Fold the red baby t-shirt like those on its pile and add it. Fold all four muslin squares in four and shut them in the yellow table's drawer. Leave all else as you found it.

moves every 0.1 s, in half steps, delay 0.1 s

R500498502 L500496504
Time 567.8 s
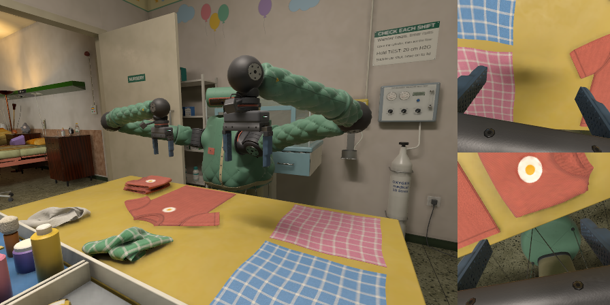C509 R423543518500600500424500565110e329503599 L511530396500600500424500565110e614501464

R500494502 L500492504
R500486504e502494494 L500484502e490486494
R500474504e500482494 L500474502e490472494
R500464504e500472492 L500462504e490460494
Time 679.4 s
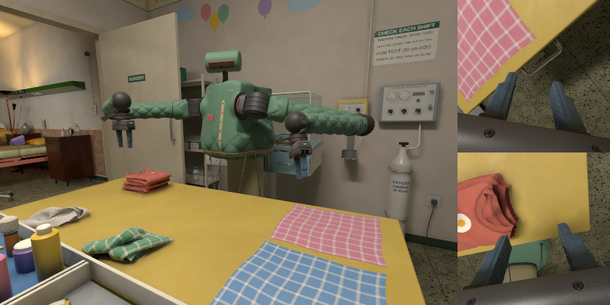C509 R375534528500600500414500550059e314487639 L569559459501593463497537593041e672514548

L532536506484530500500e509504584
L532536510484530502500
L528536510484530504500e509474576
L528540512484530504497e511444562
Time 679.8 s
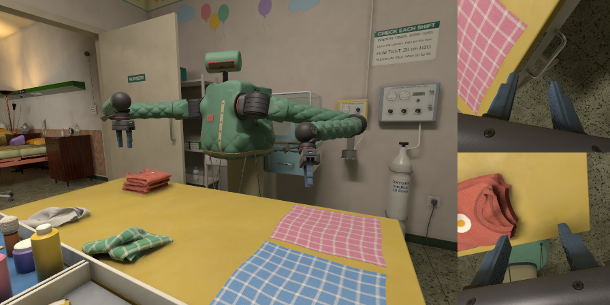C509 R375534528500600500414500550059e314487639 L576568460491588454516547587037e674515567

L526544512484530504500e512414538
L522550510484530504500e512406516
L512562504484528506500e508416482
L502572498486524508500e506444462
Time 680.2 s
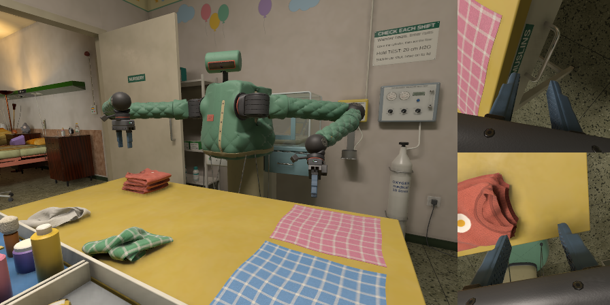C509 R375534528500600500414500550059e314488639 L581578461478582447532557575034e676499578

L494568488490516506500e501490452
L490554482492510504500e498526458
L490538484494506502500e498530468
L492524490e498528478
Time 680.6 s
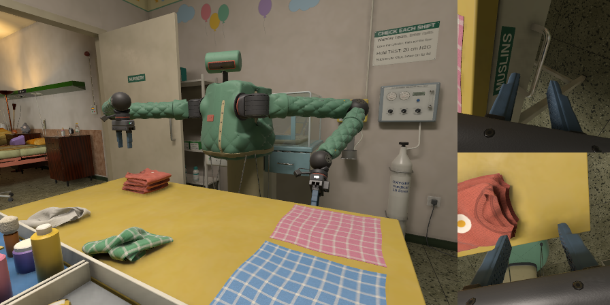C509 R375535528500600500414500550059e314488638 L580592458469577445538564567034e677494571

L496510496500502500500e500512484
hold
hold
hold
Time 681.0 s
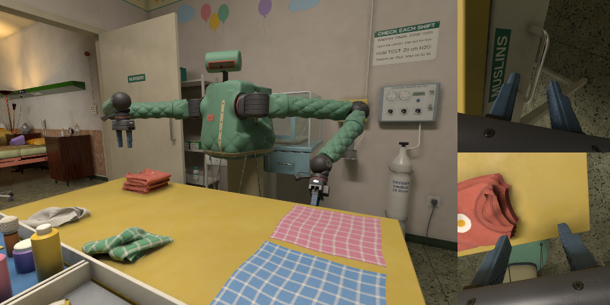C509 R375534528500600500414500550059e314487639 L579595457468577445539564567034e676497568

hold
hold
L498508496498500500497
L496518490498500500495
L496522488
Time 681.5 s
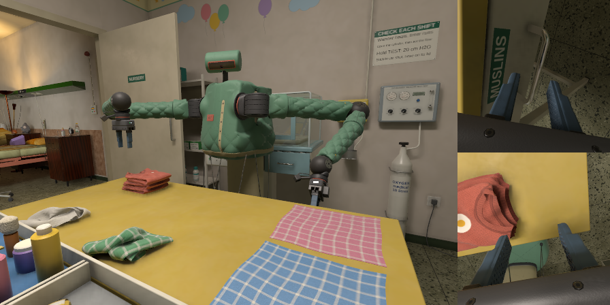C509 R375534528500600500414500550059e314487639 L579596456468577444539564566034e676498568

L496522488
L494520488
L492518486e496526476
L492518486e496526476
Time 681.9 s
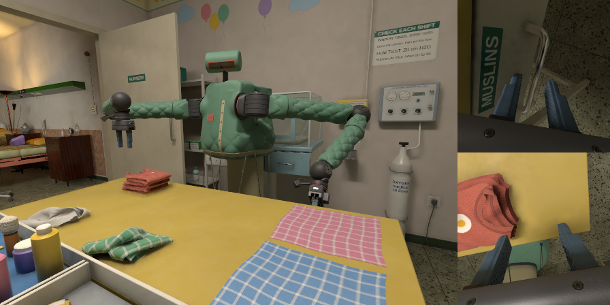C509 R375534528500600500414500550059e314487639 L577601453468576444538564566029e675503564

L492518488e496524476
L492518488e494520470
L492516488e494522474
L494508492
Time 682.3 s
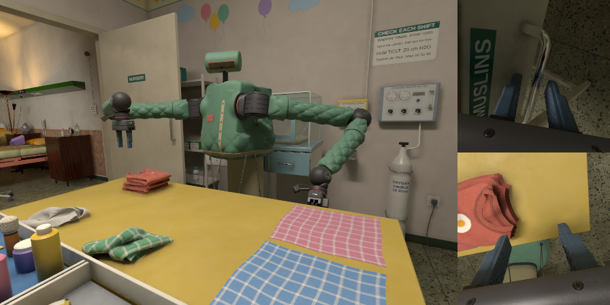C509 R375534528500600500414500550059e314488639 L576606450468577444539564566029e675507560

hold
L500496502
L500496502500500500470
hold
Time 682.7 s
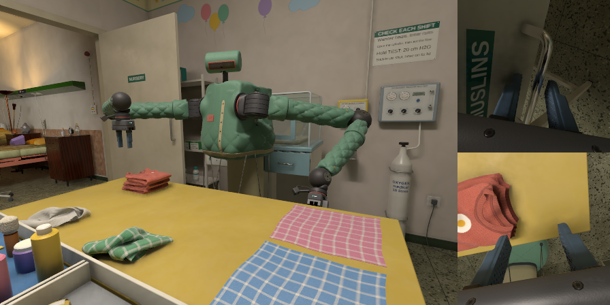C509 R375534528500600500414500550059e314488639 L575607449468577444538564566029e674509559

hold
hold
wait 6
L502494504
L506494510
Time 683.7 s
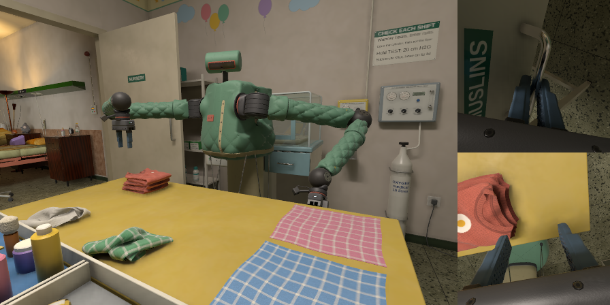C509 R375534528500600500414500550059e314488639 L575607449468577445538564567009e674509559

L512494520498502500500
L518494534
L525494544
L527496546
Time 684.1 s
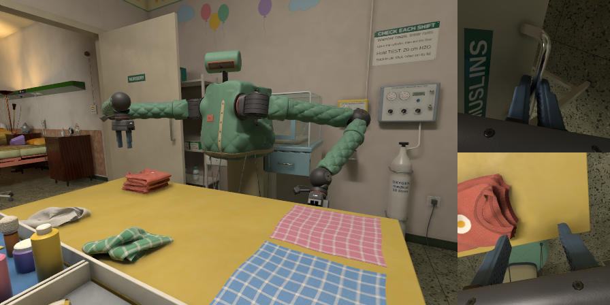C509 R375535528500600500414500550059e314488639 L577607452467576444538565566009e675508562

L527496546
L525496544
L525496544
L525496544
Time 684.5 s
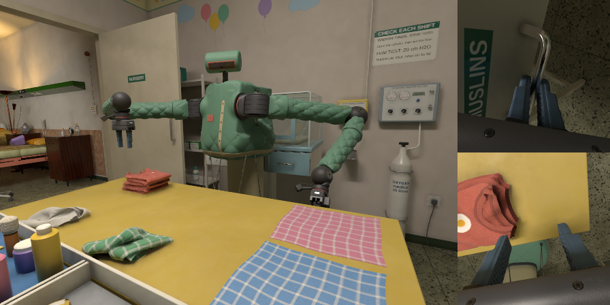C509 R375534528500600500414500550059e314488639 L582607460467576444538565566009e676504570

L527496544
L527496544
L527496544
L527496544
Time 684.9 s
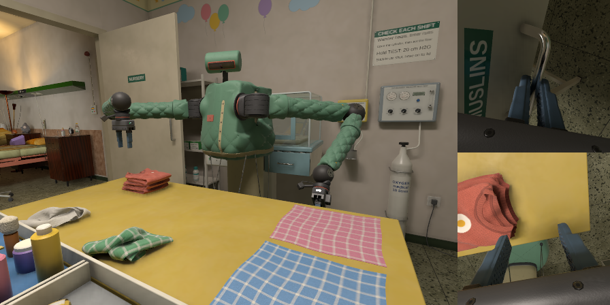C509 R375535528500600500414500550059e314488639 L586607467467576444538565566009e676500577

L527496544
L526496542
L526496542
L527496544500502498500
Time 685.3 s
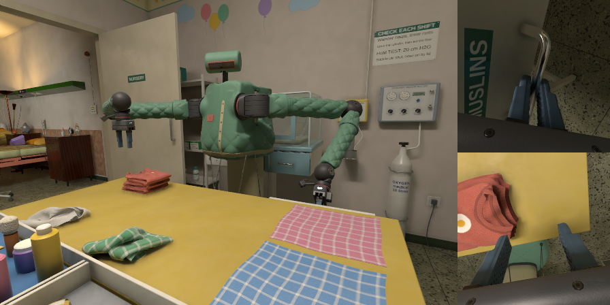C509 R375535528500600500414500550059e314488639 L590607474467576444538565566009e676495584

L524496542
L522496538
L520496530
L516496524
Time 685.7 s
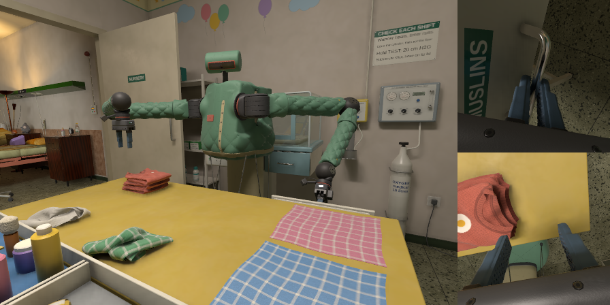C509 R375534528500600500414500550059e314488639 L594607480466576444538565565009e676491590

L512496518
L510496514
hold
hold
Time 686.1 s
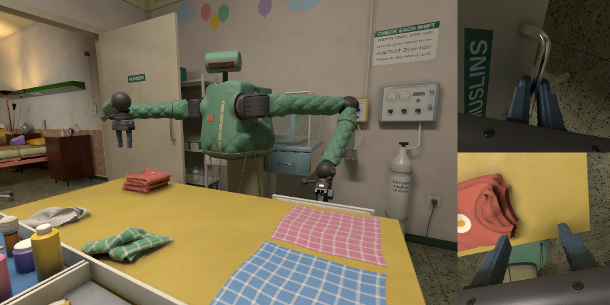C509 R375535528500600500414500550059e314488638 L595607482466576444538565565009e675489592

hold
L508496510
L510496514
L512496518
L514496520
L512496520
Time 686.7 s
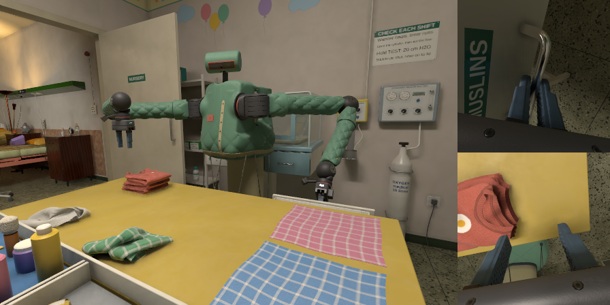C509 R375535528500600500414500550059e314488638 L595607483466576444538565565009e675488593

L512496518
L512496518
L514496520
L514496520
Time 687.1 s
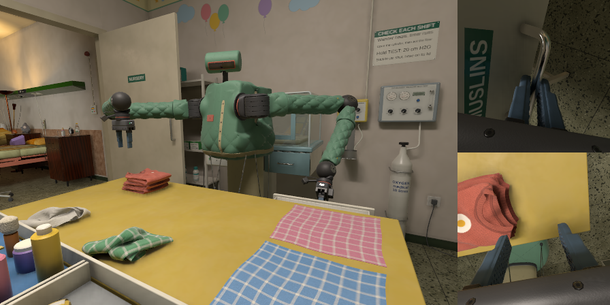C509 R375534528500600500414500550059e314488639 L596607485466576444538565565009e675487595

L514496520
L512496518
L512496518
L512496518
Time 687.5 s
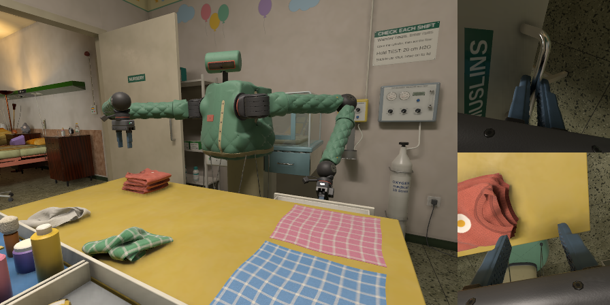C509 R375535528500600500414500550059e314488638 L598607488466576444538565565009e675486597

L514496520
L514496520
L514496520500500496500
L512496518
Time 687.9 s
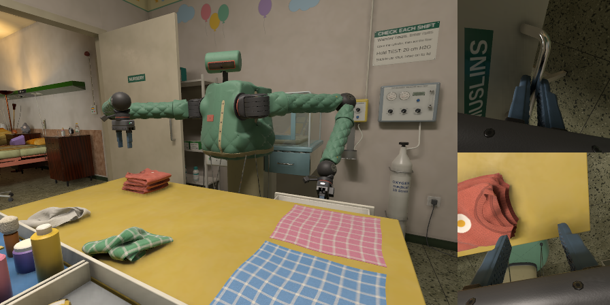C509 R375535528500600500414500550059e314488638 L599607490466576444538565565009e674484599

L512496518
L512496520
L514496520
L514496520
